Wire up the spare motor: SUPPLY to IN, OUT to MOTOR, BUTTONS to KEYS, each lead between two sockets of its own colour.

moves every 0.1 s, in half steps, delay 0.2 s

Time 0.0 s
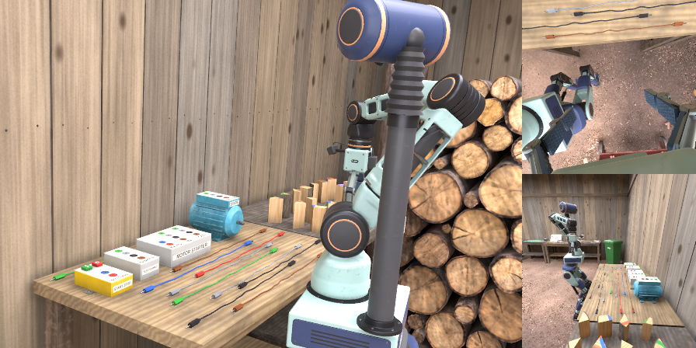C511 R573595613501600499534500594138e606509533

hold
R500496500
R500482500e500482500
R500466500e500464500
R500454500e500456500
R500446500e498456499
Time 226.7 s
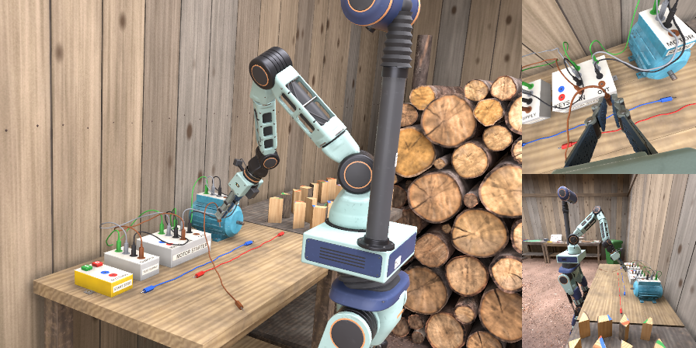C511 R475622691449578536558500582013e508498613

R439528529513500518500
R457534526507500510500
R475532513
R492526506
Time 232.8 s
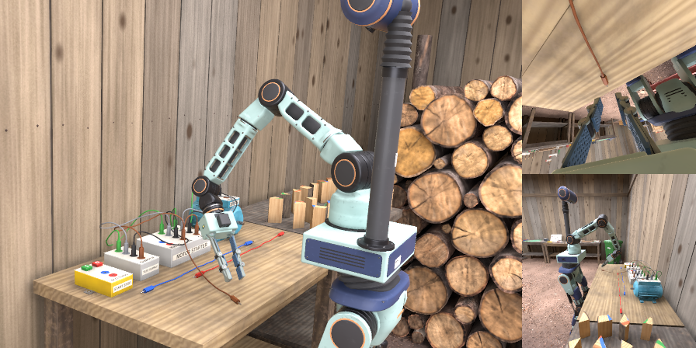C511 R493644605540570441584499555031e514522655

R498518501
R498508501
hold
hold
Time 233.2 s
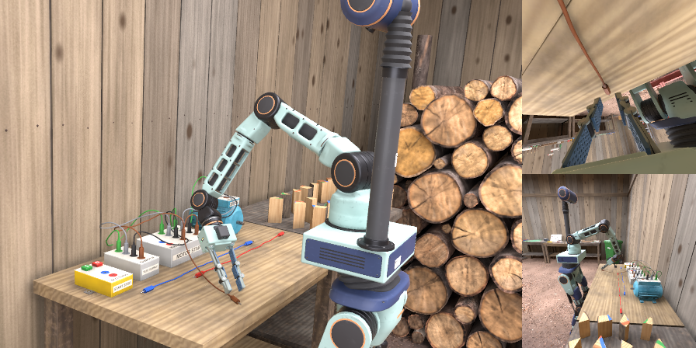C511 R493651605540567438584500554031e512530658

hold
R500510500503498500492
R499522498507498503500
R499526498507498503500
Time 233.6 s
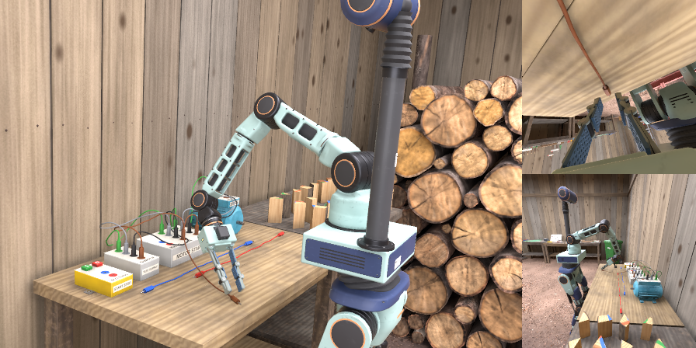C511 R493651605540568438584500554031e512530658

R500524500
R500516500
R500506500
hold
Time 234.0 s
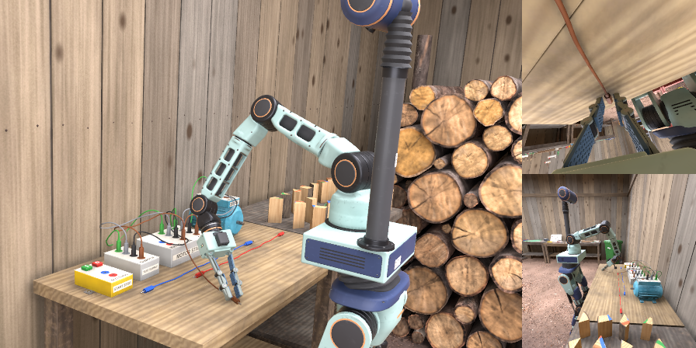C511 R493656605540570441583499556023e510532657

R500502500501500502484
hold
hold
hold
hold
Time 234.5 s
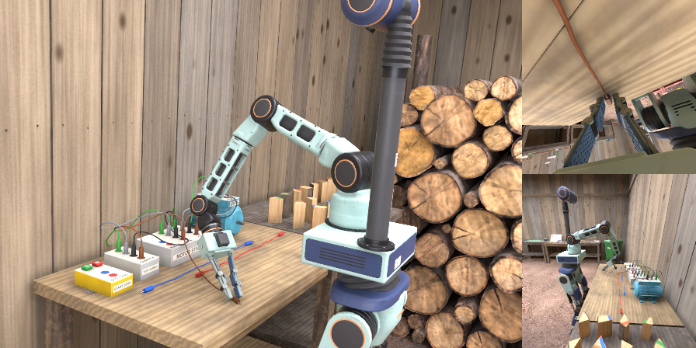C511 R493657605540571442583499556016e510532657

hold
R499484498
R499454498
R500424500504500502500
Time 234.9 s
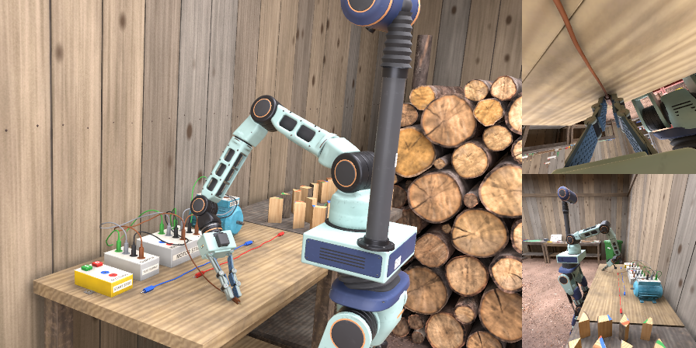C511 R493657605540571442583499556013e510532657

R503404500509498506500
R502396499514496510500
R500392500519496513500e559384445
R501396509522496514500e567392439
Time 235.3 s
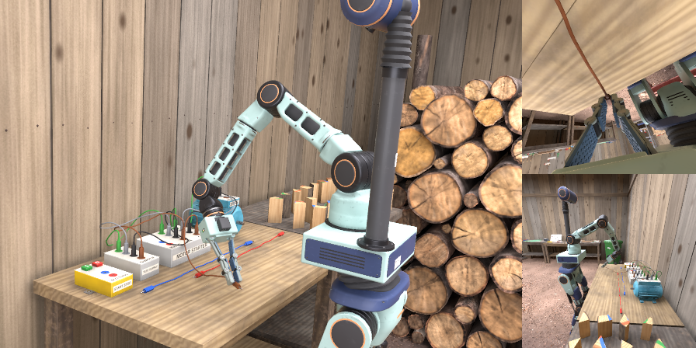C511 R493642605538574444583500556013e515517653

R501400526522496514500
R499414547520496515500
R500434572520496515500
R500456593522496514500
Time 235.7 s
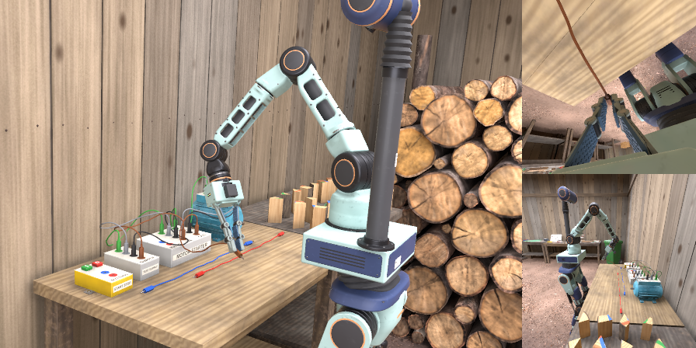C511 R493619608529586459582500558013e530492639

R500476606523496515500
R499486612524496517500
R499490612524496517500
R498490610524496517500
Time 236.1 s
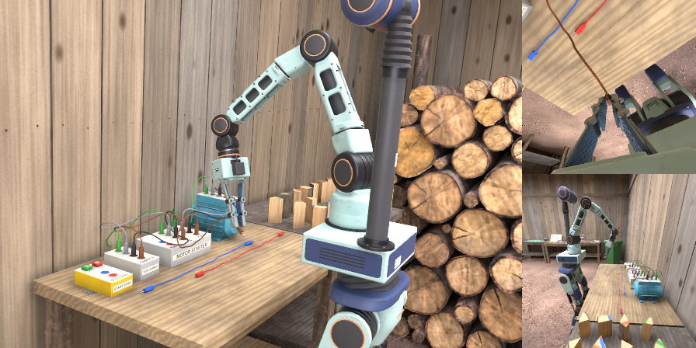C511 R492609626519595474580500560013e542483631

R498490610524496517500
R499490609523498518500
R500490610523498518500
R499490609523496518500e523496505
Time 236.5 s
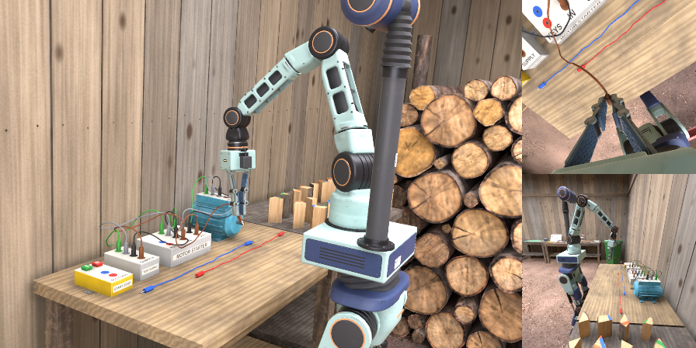C511 R492606650507599491578500563013e548480628

R499488609524496517500e523498508
R499488609526496519500
R501488608524496520500
R501488608521496519500
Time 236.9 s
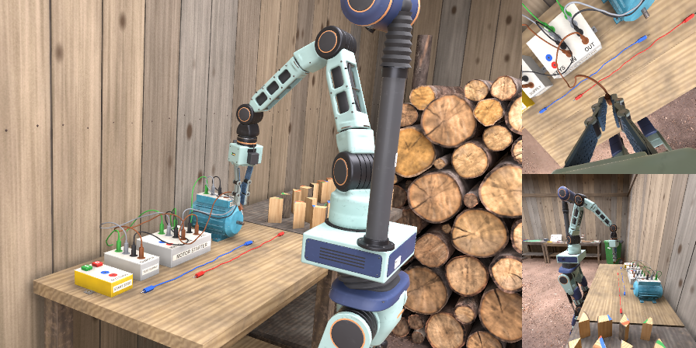C511 R492604674494600508576500564013e553479630

R499488609521498519500
R498490607523498518500
R498488607524496520500
R501488608522496521500
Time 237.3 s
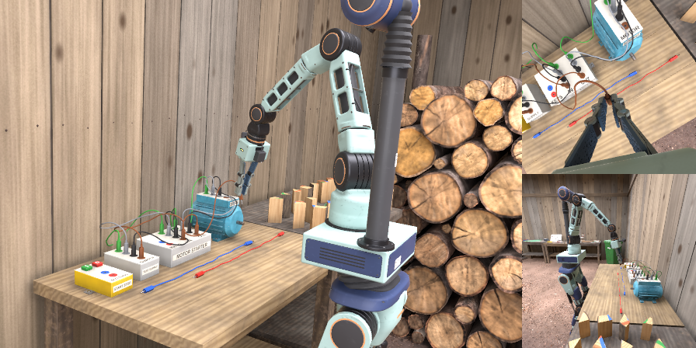C511 R492602698479595523575500567013e557481634

R502488609522498521500
R494492608521500519500
R483498603521500519500
R468508592520500518500
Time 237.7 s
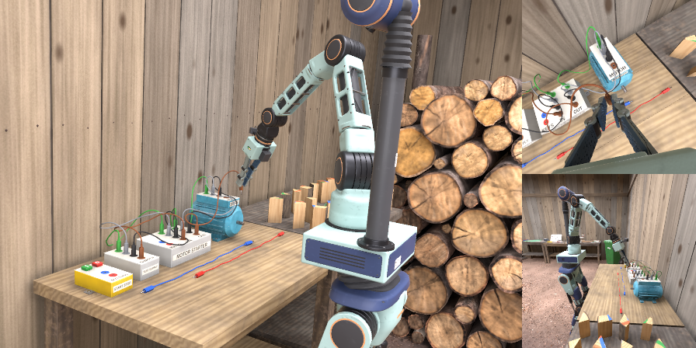C511 R492600719467587536573500568013e562485643

R451518569516500516500
R444528545510502510500
R453536527
R469534512501500502500
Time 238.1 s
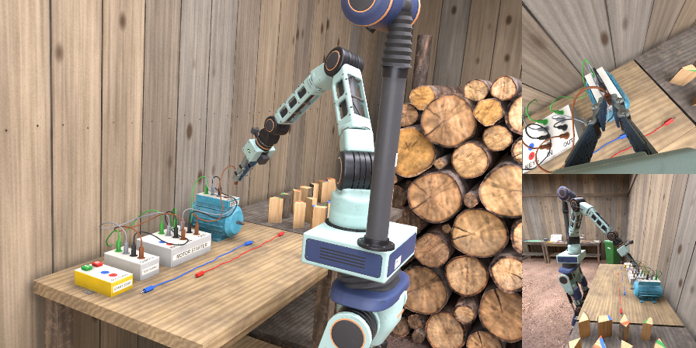C511 R486601741455575548573500569013e562493655

R485530503501500502500
R496520501
R499510498
hold
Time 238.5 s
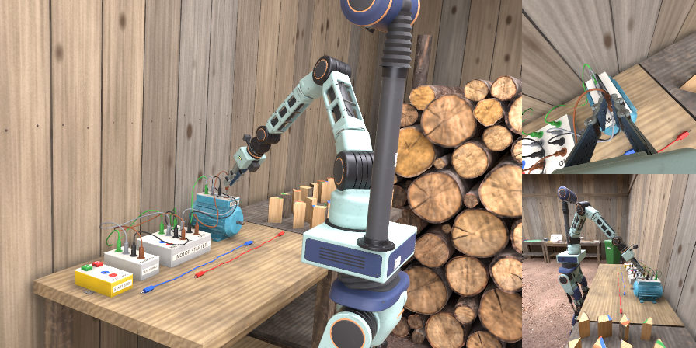C511 R479608746453573550573500568013e555499660

hold
hold
hold
R500506497502498503500
R501512494506498505500
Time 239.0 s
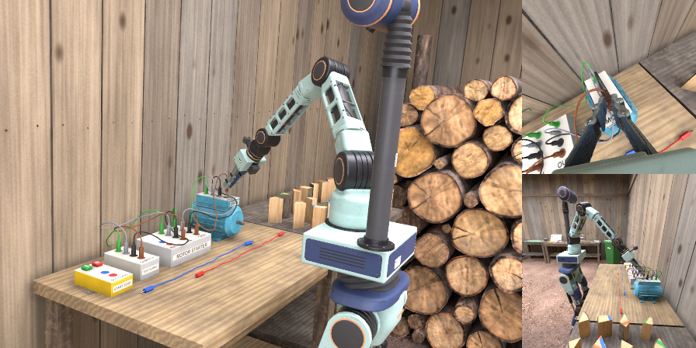C511 R479609746453573550573500568013e554500660

R502520496
R500524497
R500516500500500500500
hold
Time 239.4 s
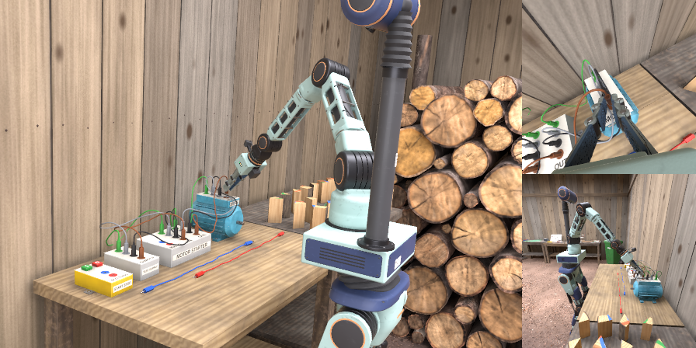C511 R479612745451570552572500569013e555500661

R500504500
hold
R500506500
R500518500
R500530500
R500538500
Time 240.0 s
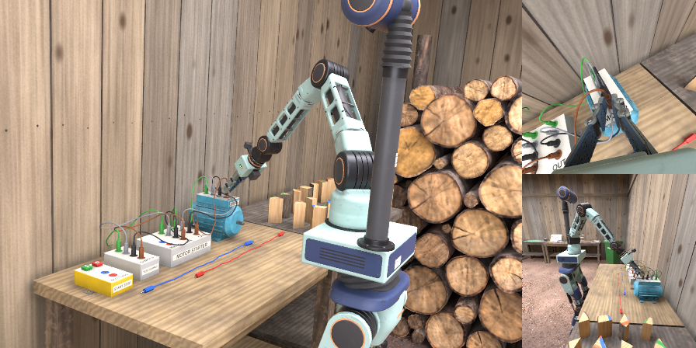C511 R479613745451570552572500569013e554501662

R502544499
R502540499
hold
hold
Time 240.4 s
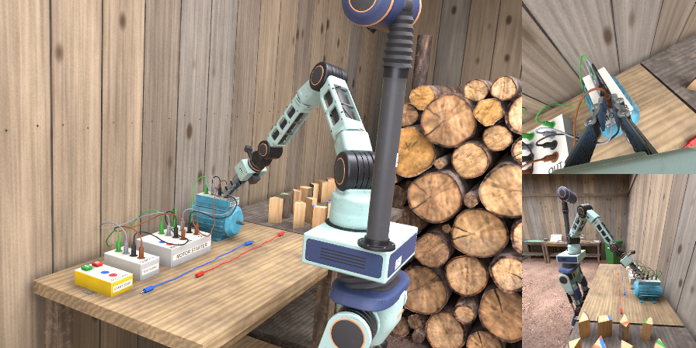C511 R479616745449568554572499569013e553503663

hold
R502518499
R502504499494500495510
R502502499
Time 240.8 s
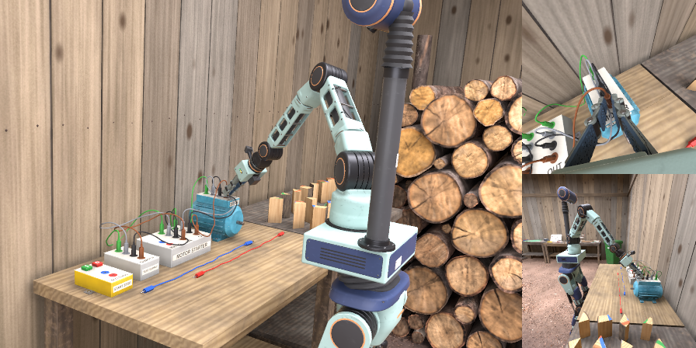C511 R479616745449568554572499569013e553504664

hold
R500498500
R502496496499500498508
R516478481
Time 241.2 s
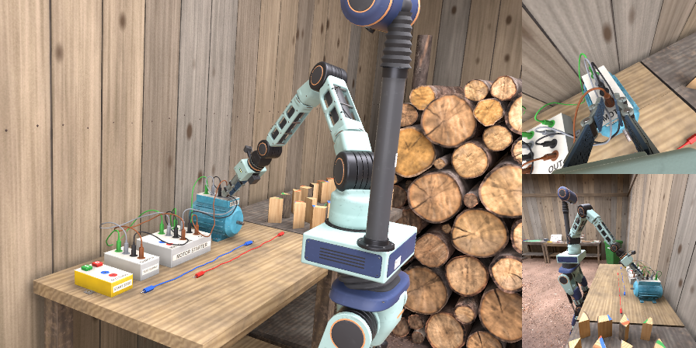C511 R479616745451570552572500569023e553503663

R530460459496500498500
R532458431489500491500
R520470407483500483500
R498494394476502477500
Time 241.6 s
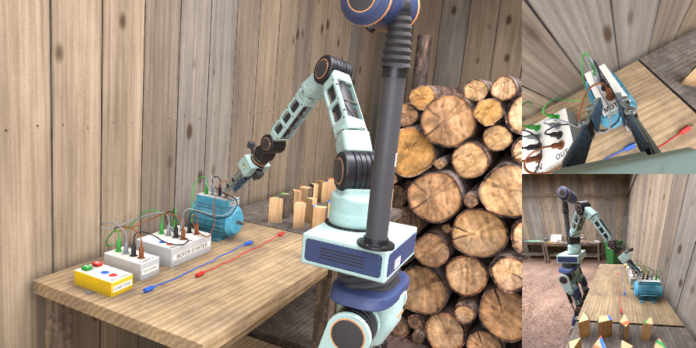C511 R483610739452572550572500569031e556498659

R485516393473506475500
R478524400473514475500
R478524410475520479500e432492453
R479522412474526481500
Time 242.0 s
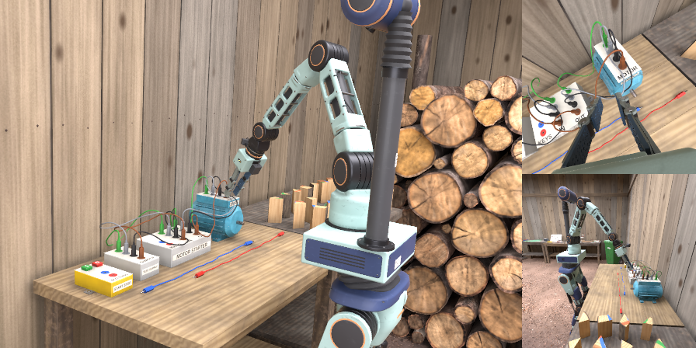C511 R483610717466586538575500566031e550488645

R483522418476528483500
R482520420474526484500
R482520420475526486500
R482522420473526487500
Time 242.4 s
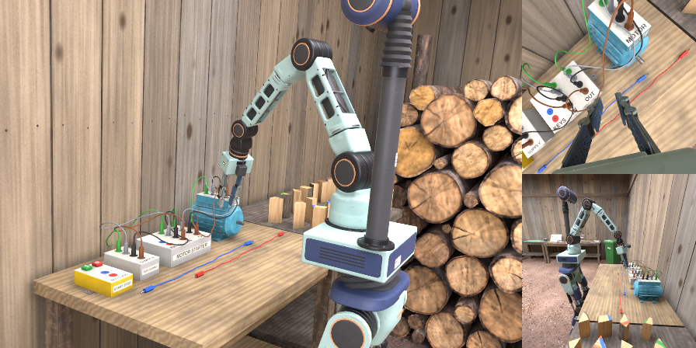C511 R479615698485595526586500551031e537487636

R479520419473526490500
R481520418471526491500
R482520420473526493500
R483520421473526493500
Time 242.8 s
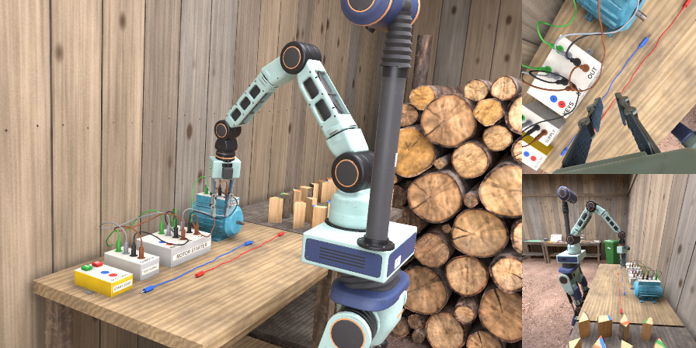C511 R476618683496599511594500535031e529490634

R480518421472526495500
R480518421472526498500
R483518421472526498500
R481518422470526499500
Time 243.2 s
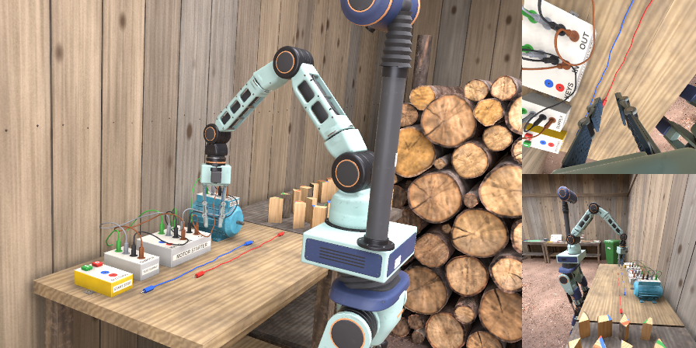C511 R471623663502599489599500513031e524494635

R480518421471526501500
R480518421471528504500
R481518422471528504500
R480516424472526505500e508518531
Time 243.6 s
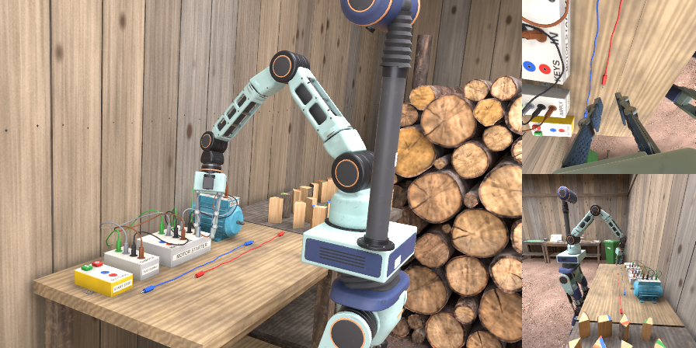C511 R467627645498595468600500492031e522497638

R481518422473526507500
R481516422473528510500
R480518424473528510500
R480518424474526511500
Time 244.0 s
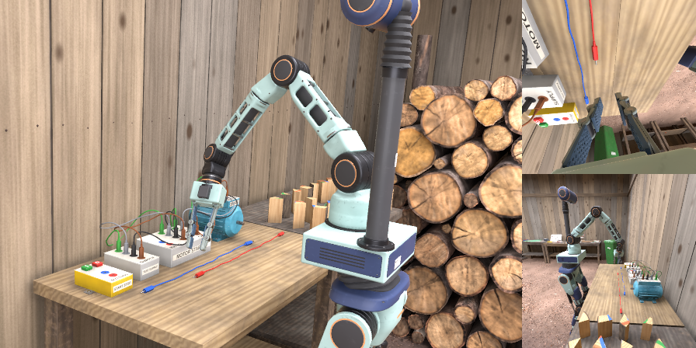C511 R463631628486586451596500472031e523500644

R480522421474524511500
R478534417477522512500
R476548421481516511500
R467566457490510507500
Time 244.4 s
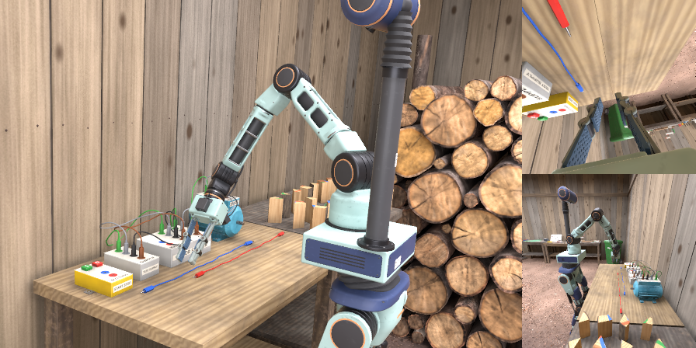C511 R458636611469573439589499454031e525507653

R455574503
R439554531
R430528540
R435512539
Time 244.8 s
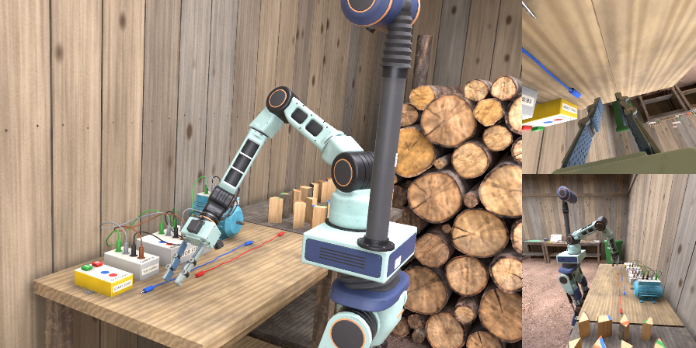C511 R450649604463568437586499449031e521525663

R449508532
R460506524501500502500
R473504514
R486502508
